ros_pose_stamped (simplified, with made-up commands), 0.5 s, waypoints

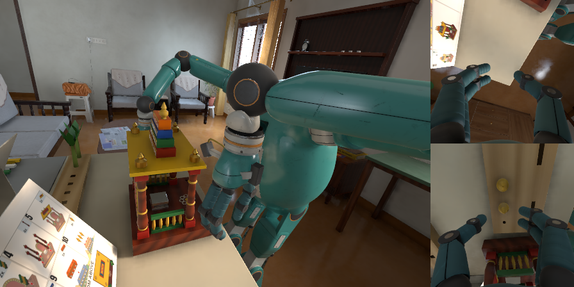R 468 -289 101, 0 0 -100, -100 4 0, 55, tips 0 -36 146, 12 36 147, -12 35 147. L 381 339 273, 0 0 -100, -93 -36 0, 40, tips 0 29 145, 12 -28 146, -12 -28 146. Base. Camera 541 579 539, -40 -83 -38, -92 38 12
right_pose: {position: {x: 0.4684, y: -0.2889, z: 0.1014}, orientation: {x: 0.693, y: -0.721, z: 0.000, w: 0.002}}
right_gripper: {position: 0.0549}
right_thumb: {thumb_x: 0.0000, thumb_y: -0.0363, thumb_z: 0.1456}
right_index: {index_x: 0.0115, index_y: 0.0360, index_z: 0.1472}
right_middle: {middle_x: -0.0115, middle_y: 0.0355, middle_z: 0.1469}
left_pose: {position: {x: 0.3808, y: 0.3394, z: 0.2727}, orientation: {x: 0.825, y: -0.565, z: -0.001, w: 0.000}}
left_gripper: {position: 0.0399}
left_thumb: {thumb_x: 0.0000, thumb_y: 0.0289, thumb_z: 0.1454}
left_index: {index_x: 0.0115, index_y: -0.0283, index_z: 0.1464}
left_middle: {middle_x: -0.0115, middle_y: -0.0280, middle_z: 0.1462}
base: {forward: 0.0000, left: 0.0000, turn_left: 0.000}

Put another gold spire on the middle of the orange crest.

right_pose: {position: {x: 0.4671, y: -0.2884, z: 0.0671}, orientation: {x: 0.693, y: -0.721, z: 0.000, w: 0.002}}
right_gripper: {position: 0.0341}
right_thumb: {thumb_x: 0.0000, thumb_y: -0.0245, thumb_z: 0.1452}
right_index: {index_x: 0.0115, index_y: 0.0242, index_z: 0.1468}
right_middle: {middle_x: -0.0115, middle_y: 0.0240, middle_z: 0.1464}
left_pose: {position: {x: 0.3806, y: 0.3392, z: 0.2730}, orientation: {x: 0.825, y: -0.565, z: -0.001, w: 0.000}}
left_gripper: {position: 0.0397}
left_thumb: {thumb_x: 0.0000, thumb_y: 0.0287, thumb_z: 0.1453}
left_index: {index_x: 0.0115, index_y: -0.0284, index_z: 0.1463}
left_middle: {middle_x: -0.0115, middle_y: -0.0281, middle_z: 0.1462}
base: {forward: 0.0000, left: 0.0001, turn_left: 0.000}
